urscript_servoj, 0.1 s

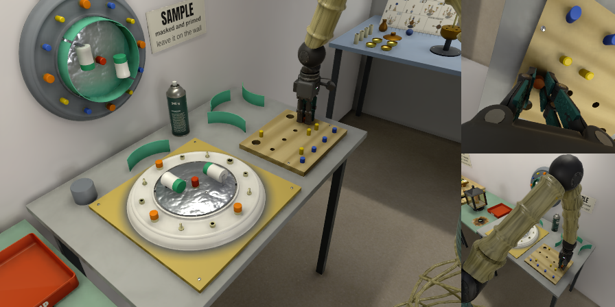R joints 149 34 -39 119 -11 -18 -13, 436 -647 21, -1 1 -100, 43 90 0, 19. Torso joints 630. Base. Camera 577 494 691, 9 -80 -59, -100 -9 -3
servoj([2.6016, 0.5997, -0.6749, 2.0713, -0.1960, -0.3079, -0.2341])
rq_move(212)
set_torso([0.630])
set_base([0.000, 0.000, 0.0000])

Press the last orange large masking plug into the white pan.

rq_move(254)
set_base([0.000, 0.000, 0.0003])
